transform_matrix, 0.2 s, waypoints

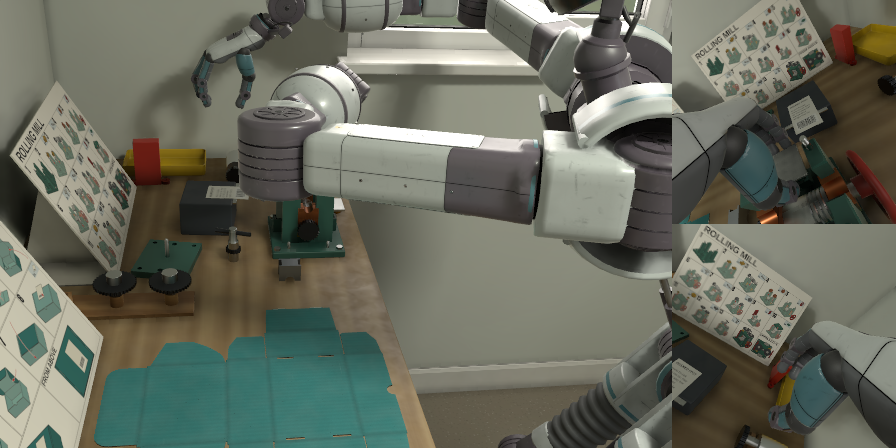R 845 -437 228, 9 4 -100, 94 33 10, 53, tips 21 21 153, 34 94 155, 9 95 154. L 659 -253 112, 1 -1 -100, -94 -35 -1, 49, tips 21 -23 153, 34 -92 154, 9 -92 155. Base. Camera 295 1070 758, 16 -87 -47, -98 -21 5
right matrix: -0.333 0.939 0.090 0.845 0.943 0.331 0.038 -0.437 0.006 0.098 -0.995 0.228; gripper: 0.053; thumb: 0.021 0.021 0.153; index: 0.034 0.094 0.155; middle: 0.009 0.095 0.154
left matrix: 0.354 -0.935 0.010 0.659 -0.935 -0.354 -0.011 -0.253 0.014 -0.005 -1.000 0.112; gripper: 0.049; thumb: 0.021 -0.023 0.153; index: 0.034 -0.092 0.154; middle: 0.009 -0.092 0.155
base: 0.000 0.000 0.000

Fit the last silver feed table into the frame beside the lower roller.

right matrix: -0.333 0.938 0.090 0.844 0.943 0.331 0.038 -0.437 0.006 0.098 -0.995 0.229; middle: 0.009 0.094 0.154
left matrix: 0.354 -0.935 0.010 0.659 -0.935 -0.354 -0.011 -0.253 0.014 -0.006 -1.000 0.110; gripper: 0.034; thumb: 0.022 -0.041 0.149; index: 0.033 -0.083 0.153; middle: 0.009 -0.083 0.152
